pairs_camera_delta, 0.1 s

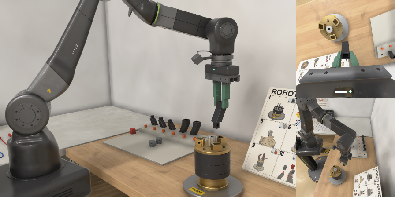R 228 15 1033, 4 98 20, -46 -16 87, 25. Base. Camera 466, -4 -98 -19

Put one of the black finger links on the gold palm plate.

position x=-2 y=+0 z=-42 rotation rx=-0.8 ry=-8.2 rz=-1.9 grip=-25 | base forward=+0 left=+0 turn_left=+0.0
